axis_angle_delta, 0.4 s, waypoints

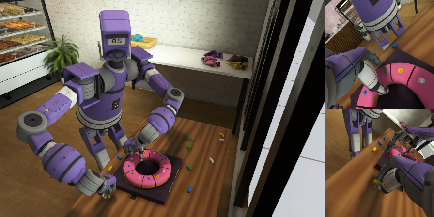R 357 -356 27, 0 0 -100, -33 94 0, 7, tips 15 37 124, 23 59 125, 5 58 125, -10 41 57. L 315 -133 68, 1 -1 -100, 100 3 1, 69, tips 14 -5 124, 24 -88 125, 6 -88 125, -10 -40 66. Base. Camera 924 -733 855, -51 69 -51, 79 61 3

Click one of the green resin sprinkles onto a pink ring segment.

right position: 1.2 2.4 3.4; rotation: 0.11 0.10 -0.99 3.4; gripper: 0.0; thumb: 0.2 2.6 -1.1; index: -0.2 -1.4 -0.6; middle: 0.0 -1.3 -0.7; ring: 0.0 0.1 -0.1
left position: 5.5 4.3 3.7; rotation: 0.18 0.14 0.97 1.9; gripper: 5.0; thumb: 0.1 -1.1 0.0; index: 0.0 1.1 0.0; middle: 0.0 1.0 0.0; ring: 0.0 -0.1 0.0
